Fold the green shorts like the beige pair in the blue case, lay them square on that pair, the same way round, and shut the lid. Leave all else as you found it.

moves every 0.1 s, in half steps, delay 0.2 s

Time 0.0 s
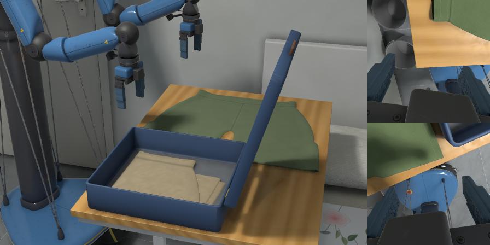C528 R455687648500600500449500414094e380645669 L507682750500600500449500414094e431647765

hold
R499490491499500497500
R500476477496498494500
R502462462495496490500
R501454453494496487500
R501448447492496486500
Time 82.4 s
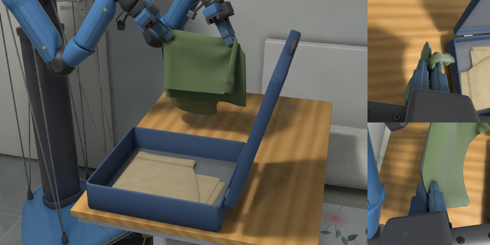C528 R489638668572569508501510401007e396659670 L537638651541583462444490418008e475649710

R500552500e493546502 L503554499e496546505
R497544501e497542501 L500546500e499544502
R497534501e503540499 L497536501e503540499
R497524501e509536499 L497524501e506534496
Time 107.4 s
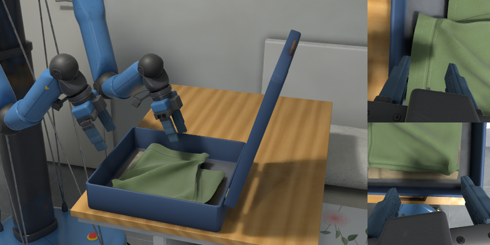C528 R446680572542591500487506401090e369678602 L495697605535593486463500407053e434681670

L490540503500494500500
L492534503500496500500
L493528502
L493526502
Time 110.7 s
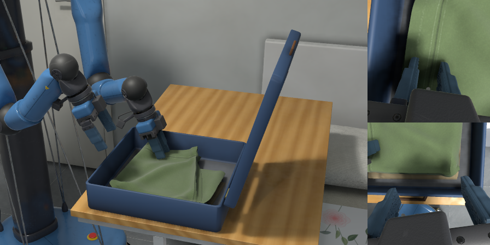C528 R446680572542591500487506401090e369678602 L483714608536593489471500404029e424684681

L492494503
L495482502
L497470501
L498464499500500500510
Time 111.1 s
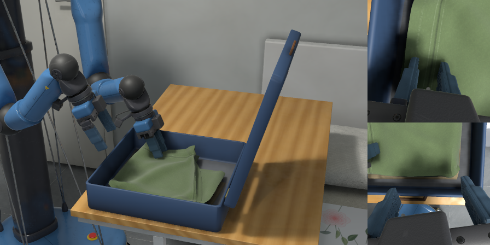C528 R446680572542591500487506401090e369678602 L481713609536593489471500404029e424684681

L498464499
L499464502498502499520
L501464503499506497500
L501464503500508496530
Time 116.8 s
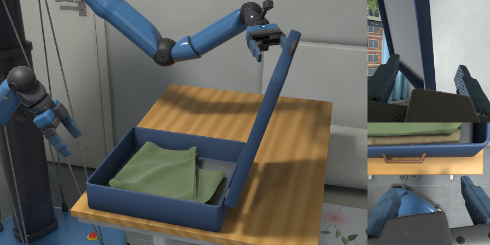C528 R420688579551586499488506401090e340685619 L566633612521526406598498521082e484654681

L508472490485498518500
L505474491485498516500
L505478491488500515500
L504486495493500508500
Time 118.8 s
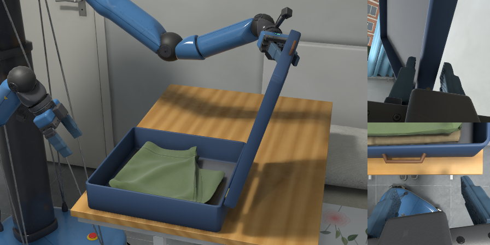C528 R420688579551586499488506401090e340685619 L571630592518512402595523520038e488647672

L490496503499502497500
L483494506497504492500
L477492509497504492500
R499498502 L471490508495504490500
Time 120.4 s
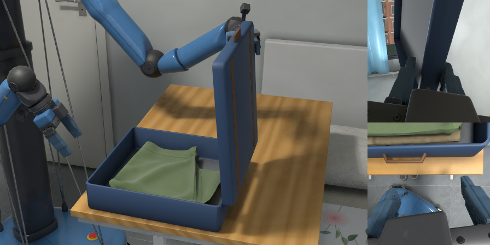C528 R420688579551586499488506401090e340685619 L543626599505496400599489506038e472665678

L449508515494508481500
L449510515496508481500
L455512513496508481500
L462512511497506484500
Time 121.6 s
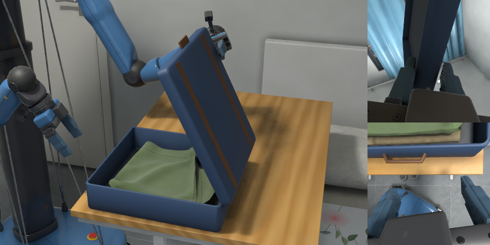C528 R420688579551586499488506401090e340685619 L520631606492490401591459496038e458675683

L478510507500502489500
L470514510499504487500
L463518512497506484500
L461520513498506482500
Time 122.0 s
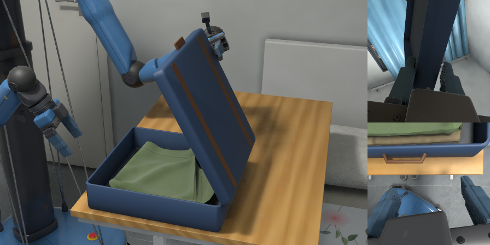C528 R420688579551586499488506401090e340685619 L517632607490490401589455495038e456676684

L458524514498506482500
L456528513499506480500
L455532513500506478500
L454536515498508478500
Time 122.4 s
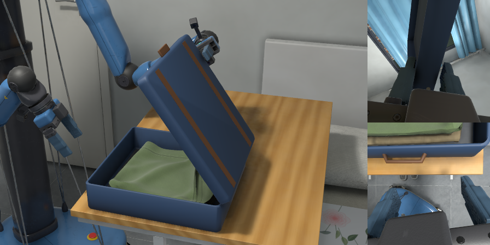C528 R420688579551586499488506401090e340685619 L509637610484491402582443492038e449679686

L456538515498508476500
L458540514498506476500
L459542512500506477500
L461544513500506477500
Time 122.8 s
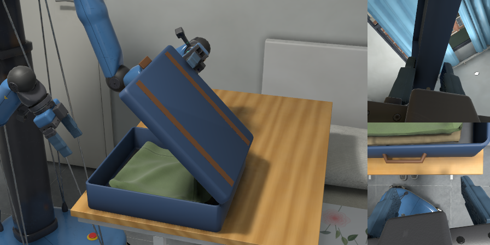C528 R420688579551586499488506401090e340685619 L499645613478493403570430489038e441682688

L463546512500506477500
L465548513500506477500
L468548511500504478500
L470550512497502480500
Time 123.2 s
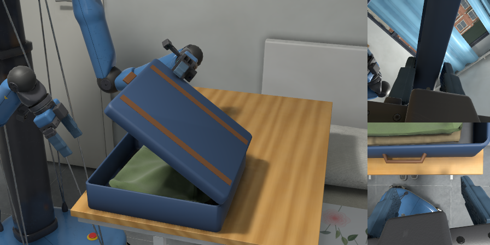C528 R420688579551586499488506401090e340685619 L490655616473497404556418487038e433684690

L474548512495502479500
L477546509495502479500
L480546507494500481500
L480548507494500483500
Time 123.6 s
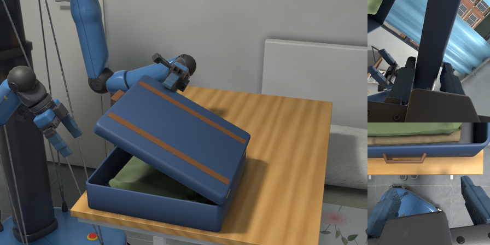C528 R420688579551586499489506401090e340685619 L483666619471500404541410488038e424685692

L485546507494500483500
L486544508496500483500
L489540507497500484500
L490536505497500486500
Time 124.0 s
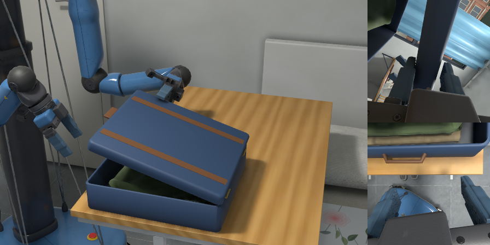C528 R420688579551586499488506401090e340685619 L479676620471499404528404492038e418685694

L492532503496500488500
L494528504496500488500
L495526502497500490500
L495522502498500493500
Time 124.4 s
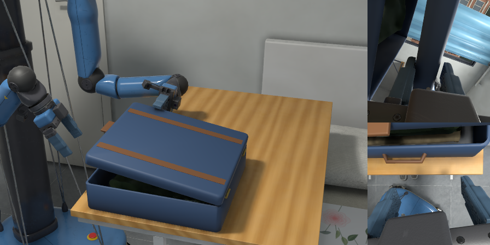C528 R420688579551586499488506401090e340685619 L477685621471500404517401495038e416685694

L497518503498500493500
L497514501498500493500
L497510501
L497508501499500497500
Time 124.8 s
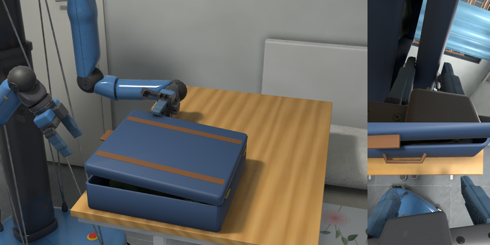C528 R420688579551586499488506401090e340685619 L476690621471500404510401497038e415685694

L497506501
L500502500
L500500500
L500500500501500498500
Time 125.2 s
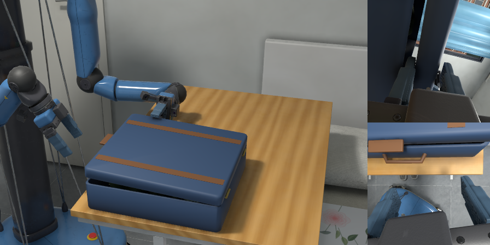C528 R420688579551586499488506401090e340685619 L476692622472500404507400498038e414685695

hold
L500498500
hold
L500498504
L502498507
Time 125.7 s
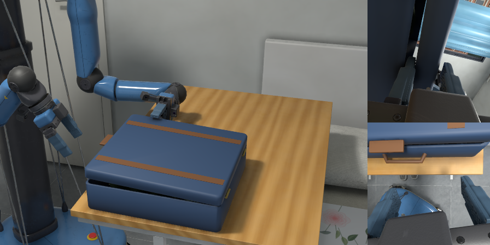C528 R420688579551586499488506401090e340685619 L476693622471500404506400498038e414685695

L502498511
L503498514
L505498515
L505498515
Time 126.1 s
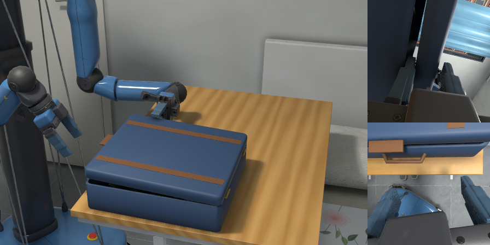C528 R420688579551586499488506401090e340685619 L476693623471500404506400498038e414685694

L505498515
L505500515
L503500514
L503498516
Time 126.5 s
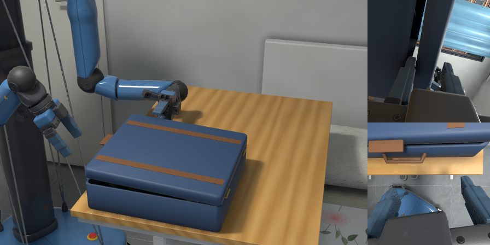C528 R420688579551586499488506401090e340685619 L477692626472500404506400498038e415685694

L506496519
L507496522500500500512
L510492523
L516488525500502500528
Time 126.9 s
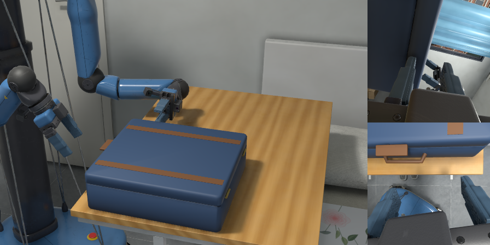C528 R420688580551586499489506401090e340685619 L478692630472500404506400498038e415685694

L521482529
L525478531500500500540
L527476530500500500530
L528474528500500500528
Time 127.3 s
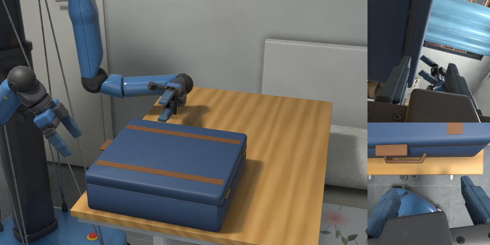C528 R420688579551586499489506401090e340685619 L482689636471500404506400498059e419685694

L526474523
L523476519
L517484513
L511490506
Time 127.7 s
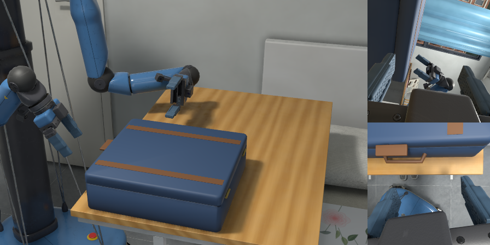C528 R420688579551586499488506401090e340685619 L488683642471500404506400498094e424685694

L504494501
hold
hold
hold
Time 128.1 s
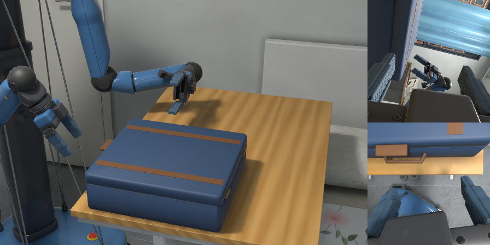C528 R420688579551586499488506401090e340685619 L490681643471500404506400498094e427685695

hold
hold
hold
hold
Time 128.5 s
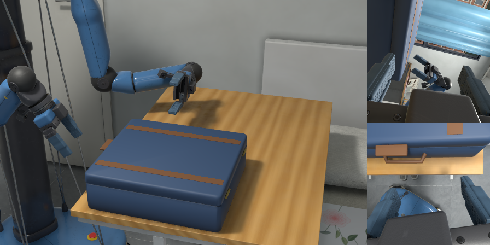C528 R420688579551586499488506401090e340685619 L490681643471500404506400498094e427685695

hold
hold
hold
hold
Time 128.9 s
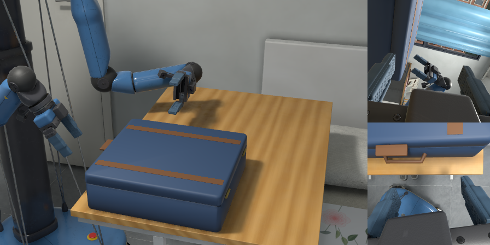C528 R420688579551586499488506401090e340685619 L490681643471500404506400498094e427685695

done
